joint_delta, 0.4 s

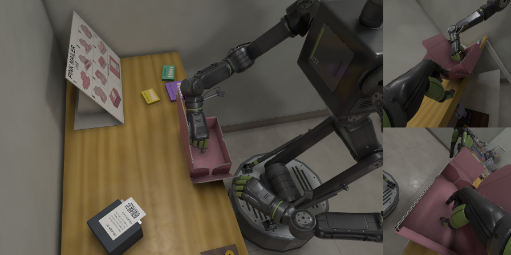R joints 38 14 -41 79 64 -78 -56, 469 -17 778, 1 1 -100, -1 100 1, 23, tips 13 21 124, 15 76 126, 6 43 74, -10 40 66, -21 39 60. L joints -10 53 -14 104 132 -35 -93, 399 210 818, 36 -53 -77, -43 63 -64, 22, tips 15 -21 124, 15 -72 126, 6 -44 75, -10 -40 66, -22 -39 60. Torso joints 414. Base. Camera 688 620 1680, -17 -62 -77, -97 23 4

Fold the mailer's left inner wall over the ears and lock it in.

R493500498487500506488496t501501500i501493499m500500500r500500500l500500500 L701515369454451370586501t500500500i499497499m500500500r500500500l500500500 B500500500
